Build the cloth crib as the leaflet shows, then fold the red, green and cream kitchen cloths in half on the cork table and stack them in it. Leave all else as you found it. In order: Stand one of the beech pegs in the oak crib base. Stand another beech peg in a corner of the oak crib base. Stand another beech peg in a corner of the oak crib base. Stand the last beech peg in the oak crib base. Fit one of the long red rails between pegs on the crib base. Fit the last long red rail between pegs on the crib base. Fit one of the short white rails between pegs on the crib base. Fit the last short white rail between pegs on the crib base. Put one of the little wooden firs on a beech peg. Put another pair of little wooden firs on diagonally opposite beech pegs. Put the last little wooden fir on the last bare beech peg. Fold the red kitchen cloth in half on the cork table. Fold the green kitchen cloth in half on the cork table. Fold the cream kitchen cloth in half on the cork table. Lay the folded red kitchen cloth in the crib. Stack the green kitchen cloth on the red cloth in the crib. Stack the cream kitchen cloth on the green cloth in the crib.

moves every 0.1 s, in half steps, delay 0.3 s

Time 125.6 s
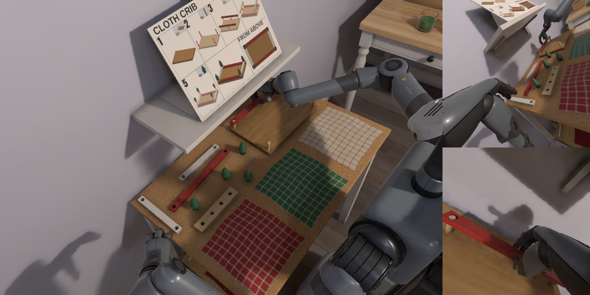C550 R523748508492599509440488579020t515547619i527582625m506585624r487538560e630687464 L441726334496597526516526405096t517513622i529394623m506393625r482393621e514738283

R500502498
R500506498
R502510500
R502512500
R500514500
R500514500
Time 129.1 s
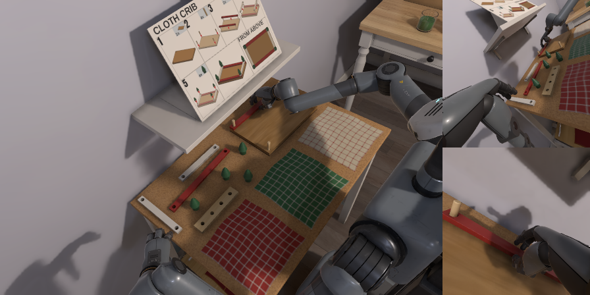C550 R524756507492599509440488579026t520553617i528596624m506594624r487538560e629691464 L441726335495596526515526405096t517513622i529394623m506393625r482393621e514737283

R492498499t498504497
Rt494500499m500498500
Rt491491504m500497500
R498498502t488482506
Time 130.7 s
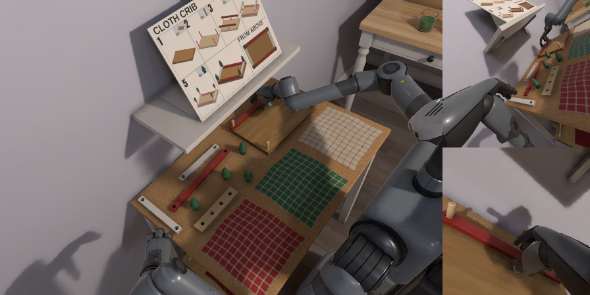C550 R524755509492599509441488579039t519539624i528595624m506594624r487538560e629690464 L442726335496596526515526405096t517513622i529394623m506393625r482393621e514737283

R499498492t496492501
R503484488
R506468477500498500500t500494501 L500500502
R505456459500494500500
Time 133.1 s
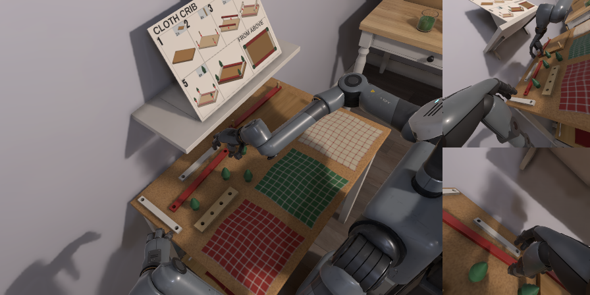C550 R481742434492599508424489565047t515531626i528595624m506595624r487538560e589689448 L441726335496596526515526405096t517513622i529394623m506393625r482393621e514738283

R436516451498496500500e446512430
R449528462e456516437 L500500500
R470542480498500500500
R490550495
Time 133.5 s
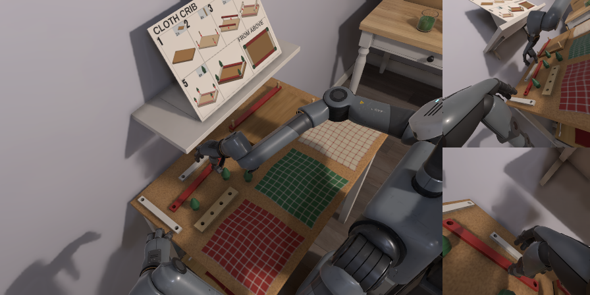C550 R467743423493599507423490563047t515531626i528595624m506595624r487538560e578689437 L441726334496596526515526405096t517513622i529394623m506393625r482393621e514737283

R500544504498500500500
R502530504
R500518502
R500510500500500500500
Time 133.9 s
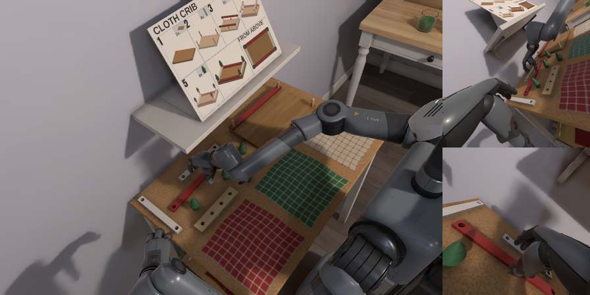C550 R462753420494600505422492563047t515531626i528595624m506595624r487538560e572695427 L441726334496596526515526405096t517513622i529394623m506393625r482393621e514738283

hold
hold
R500500500
hold
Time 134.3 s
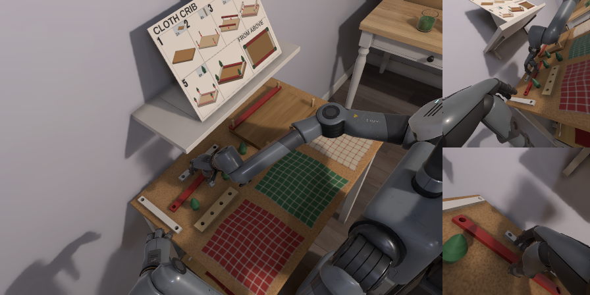C550 R462755420494600505422492563047t515531626i528595624m506595624r487538560e572696426 L441726335496596526515526405096t517513622i529394623m506393625r482393621e514738283

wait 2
R500500502500500498500t502490498i498479500m500482500r500502507
R498500502498500498500
R494498504498500498500t501490498m500483500
R493498507498500496500r500501502
R493498507496500494500
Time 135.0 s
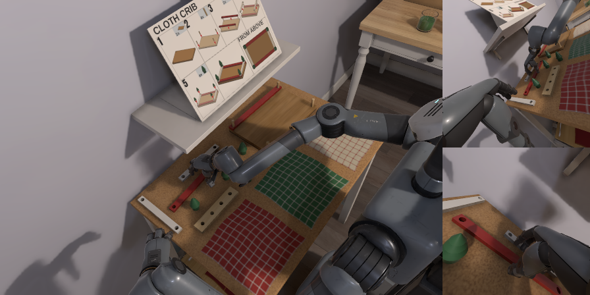C550 R462756420494600505422492563045t516530626i528590625m506591625r487538561e572696426 L441726335496596526515526405096t517513622i529394623m506393625r482393621e514738283

R493498507i500499500
R491498509498500496500
R491500509496500494500
R493502507496500494500
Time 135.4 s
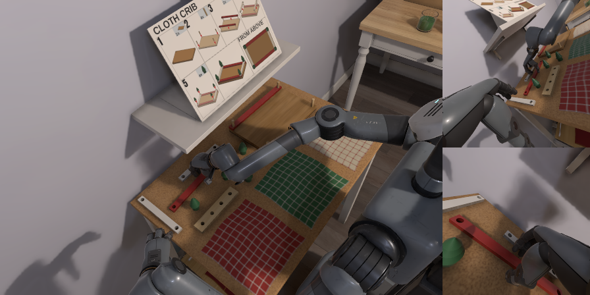C550 R460755421497600502422497563038t517520624i526575624m506574625r487540567e570696423 L441726334496596526515526405096t517513622i529394623m506393625r482393621e514738283

R495504506498500496500e492492481
R496504504e491486487
R498504502
R500506500
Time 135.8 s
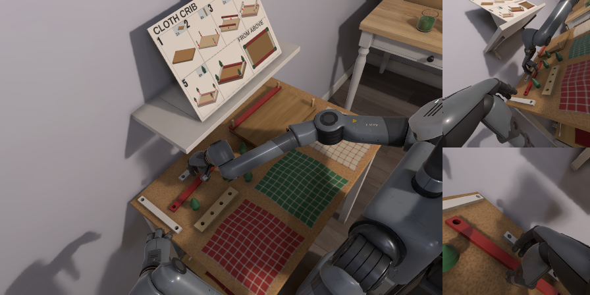C550 R459755423501600499422501563038t517520624i526574624m506574625r487540567e568696419 L441726334496596526515526405096t517513622i529394623m506393625r482393621e514738283

Re498494498
R500502500
hold
hold
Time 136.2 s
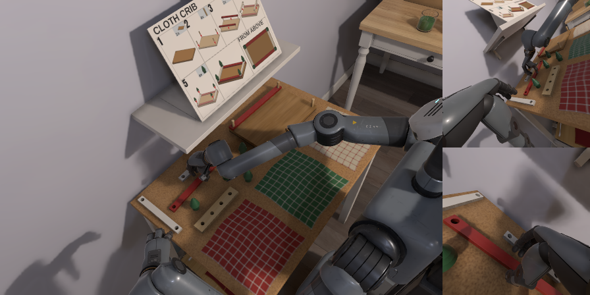C550 R458757423501600499422502563038t517520624i526574624m506574625r487540567e567694416 L441726335496596526515526405096t517513622i529394623m506393625r482393621e514737283

R500502500
R500506500
R500510502
R500512502
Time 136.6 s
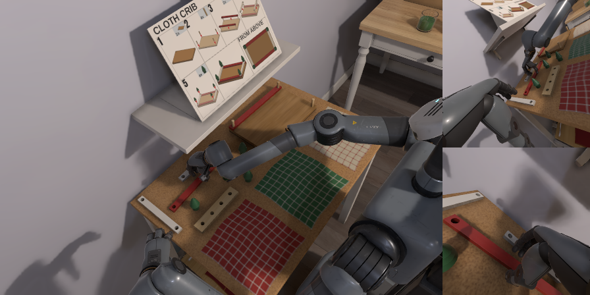C550 R458757423501600499422502563038t517520624i526574624m506574625r487540567e567694416 L441726334496596526515526405096t517513622i529394623m506393625r482393621e514737283

R500510502
R500508500
R500506500
hold
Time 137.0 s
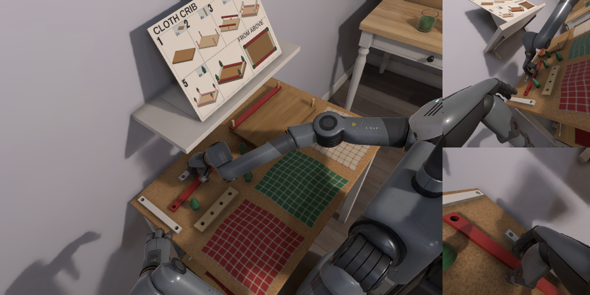C550 R458759423501600499422502563038t517520624i526574624m506574625r487540567e567695415 L441726335496596526515526405096t517513622i529394623m506393625r482393621e514737283

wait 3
Rt500505500i500495500m500495500
R500500500t500511500i499490500m500489500
Rt500503500i500499500m500498500
Rt501510498i500496499m500496498r500500498
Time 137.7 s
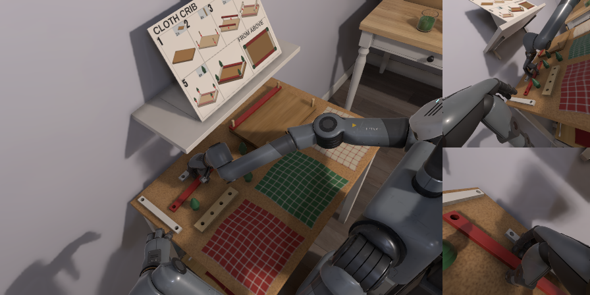C550 R458760423501600499422501563037t517520624i526574624m506574625r487540567e567696415 L441726334496596526515526405096t517513622i529394623m506393625r482393621e514737283

Rt502517495i499492498m500493497r500500497
Rt502520494i499489498m500489497r500500497
Rm500490497r500500497
Rr500500497
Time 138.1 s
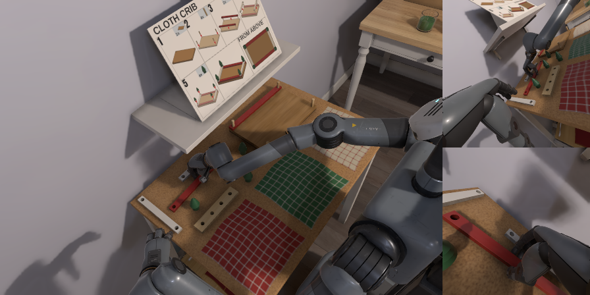C550 R458760423501600499422501563025t517527623i526569624m506568624r487540566e567696415 L441726334496596526515526405096t517513622i529394623m506393625r482393621e514737283

Rt502517495r500500497
Rr500500497
Rr500500497
hold
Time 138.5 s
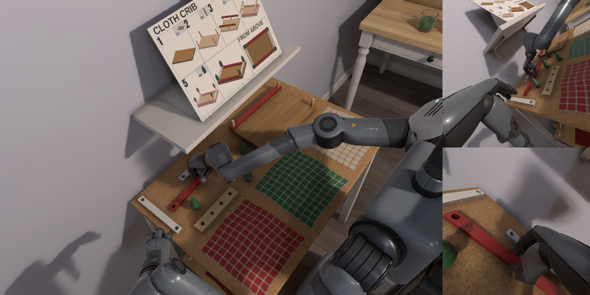C550 R458760423501600499422501563019t517530623i525566624m506566624r487540562e567696415 L441726334496596526515526405096t517513622i529394623m506393625r482393621e514737283

Rr500501498
hold
hold
R502496500r500501499
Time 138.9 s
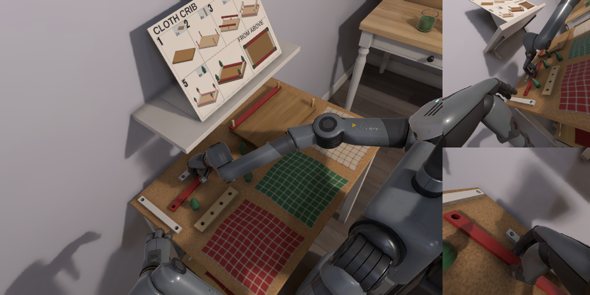C550 R458760423501600499422501563019t517531623i525566624m506566624r487541558e567696415 L441726334496596526515526405096t517513622i529394623m506393625r482393621e514737283

R502494500e501488506
R500488500
R500484500
R500482500
R500480502
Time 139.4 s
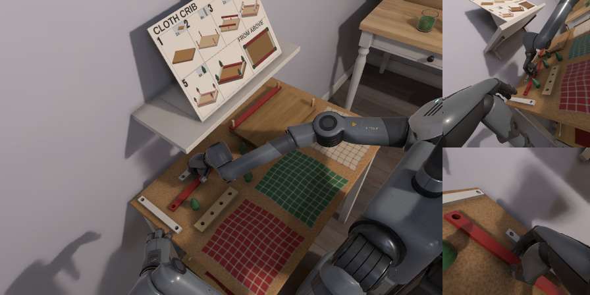C550 R458759423501600499422501563019t517531623i525566624m506566624r487542557e567694416 L441726335496596526515526405096t517513622i529394623m506393625r482393621e514738283

R500482500
R502486500
R502492500
R500494500
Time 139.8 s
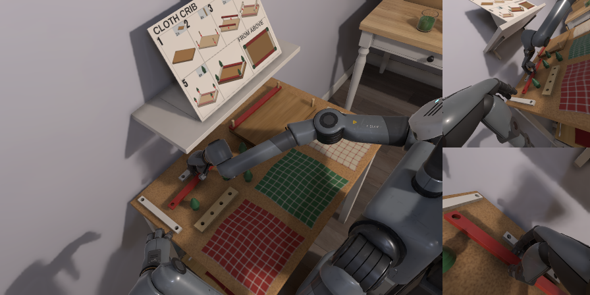C550 R458755424501600499422501563019t517531623i525566624m506566624r487542557e567692417 L441726335496596526515526405096t517513622i529394623m506393625r482393621e514737283

R500496500
hold
hold
hold
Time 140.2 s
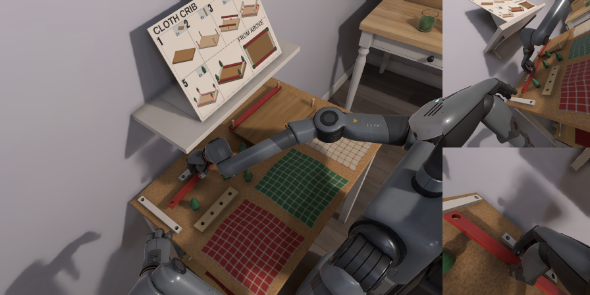C550 R458754423501600499422502563019t517531623i525566624m506566624r487542557e567691417 L441726335496596526515526405096t517513622i529394623m506393625r482393621e514737283

hold
R502488500502500504500
R504474500507500507500
R506460501511500513500
R510454499512500517500
R522454504511500515500e527462552 Le500500500
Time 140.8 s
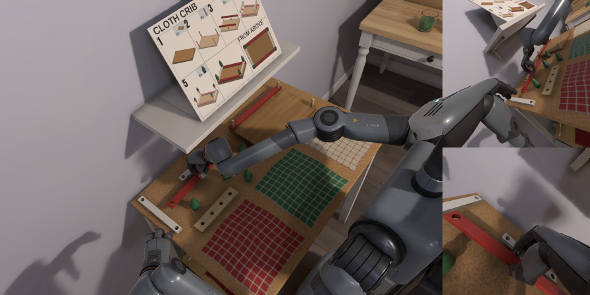C550 R458752423500600501422499563019t517531623i525566624m506566624r487542557e568690420 L441726334496596526515526405096t517513622i529394623m506393625r482393621e514737283

R539462509509502511500
R558476517
R572488522500502500500
R578496525498502496500e555476561
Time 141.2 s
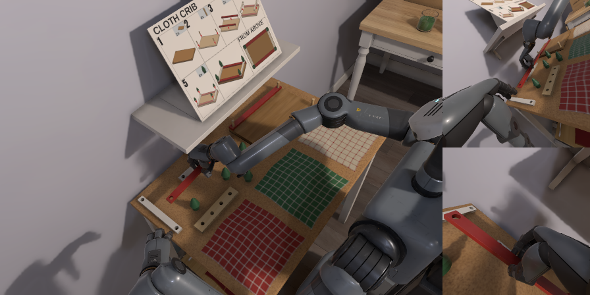C550 R461743424489599509423485562019t517531623i525566624m506566624r487542557e574682431 L441726334496596526515526405096t517513622i529394623m506393625r482393621e514737283

R581498527497502494500
R579496527497502494500
R579494527496502496500
R577498530496502496500
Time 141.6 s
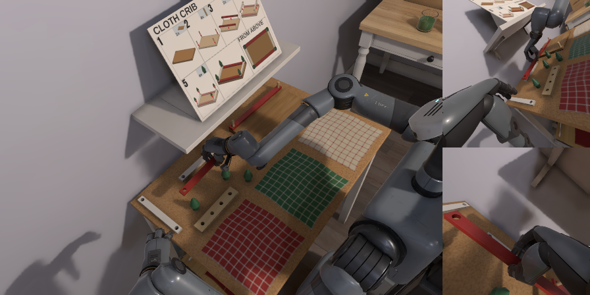C550 R476740429488599510424484563019t517531623i525566624m506566624r487542557e586678445 L441726335496596526515526405096t517513622i529394623m506393625r482393621e514738283

R575500536497504494500e564484539
R570500542497504494500e559482531
R566500548496502494500e563486529
R565502553496502494500e569492528
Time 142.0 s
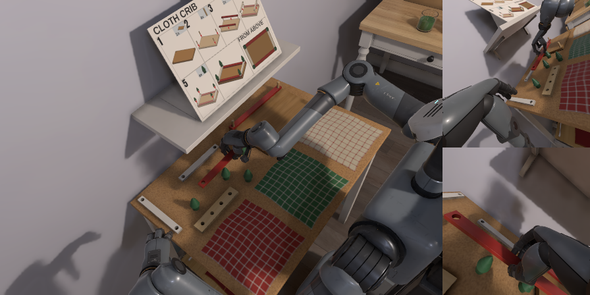C550 R493740435489599508425487565019t517531623i525566624m506566624r487542557e599675455 L441726335496596526515526405096t517513622i529394623m506393625r482393621e514738283

R565502555496502494500e570492524
R565502553496502494500e568490518
R565502553496502494500e567492514
R565500553496502496500e569488510
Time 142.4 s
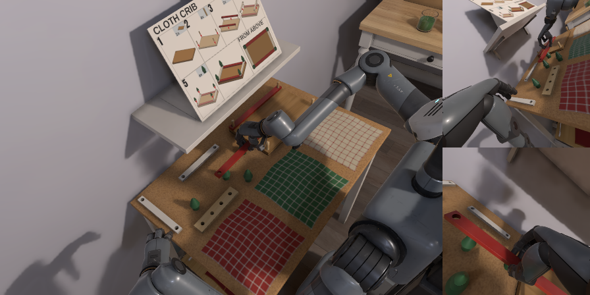C550 R506740443492600506426490566019t517531623i525566624m506566624r487542557e610673459 L441726334496596526515526405096t517513622i529394623m506393625r482393621e514737283

R565500553496502496500
R565502553496502496500
R565502553496502494500
R563500553497504494500
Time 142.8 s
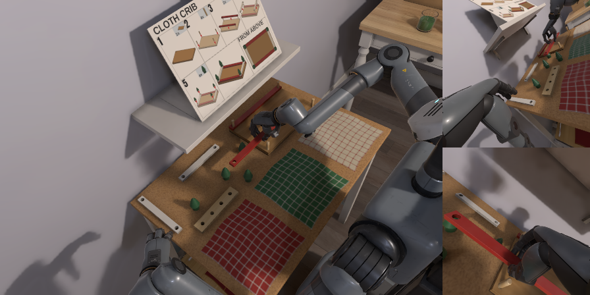C550 R520740455495600503427495568019t517531623i525566624m506566624r487542557e625671463 L441726334496596526515526405096t517513622i529394623m506393625r482393621e514737283

R563502551498502496500
R561506555498502498500
R557508555e555494489
R546508550500500498500e543494490
